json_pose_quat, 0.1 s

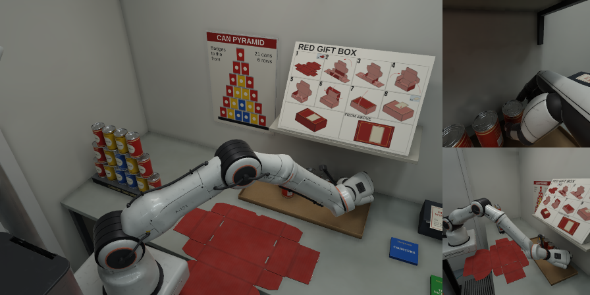R 765 -475 80, 60 34 -72, 64 -74 19, 27, tips 21 33 176, 22 101 178, 9 62 96, -14 58 85, -30 58 77. Base. Camera -332 -517 1011, 72 38 -58, 42 -90 -6
{"arm": {"position": [0.765, -0.475, 0.080], "rotation": [0.045, -0.857, -0.355, -0.370], "gripper": 0.027, "thumb": [0.021, 0.033, 0.176], "index": [0.022, 0.101, 0.178], "middle": [0.009, 0.062, 0.096], "ring": [-0.014, 0.058, 0.085], "little": [-0.030, 0.058, 0.077]}, "base": [0.000, 0.000, 0.000]}

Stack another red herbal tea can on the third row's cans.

{"arm": {"rotation": [0.044, -0.857, -0.355, -0.370], "gripper": 0.013, "thumb": [0.024, 0.065, 0.168], "index": [0.026, 0.070, 0.169], "middle": [0.009, 0.062, 0.092], "ring": [-0.015, 0.059, 0.081], "little": [-0.030, 0.059, 0.074]}}
